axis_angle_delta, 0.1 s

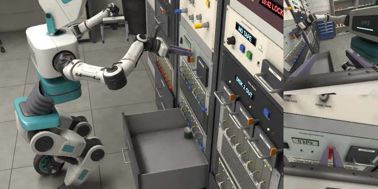R 624 -378 675, 91 -24 -34, -26 -96 -2, 16. L 411 62 631, -33 -86 -38, -93 37 -2, 128. Camera -289 -1766 1471, 36 77 -53, 90 -44 -4

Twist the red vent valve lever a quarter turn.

right position: -0.2 -0.5 0.1; rotation: 0.98 -0.20 0.00 2.2; gripper: 5.5
left position: -0.1 -0.1 0.1; rotation: 0.77 -0.64 -0.05 0.1
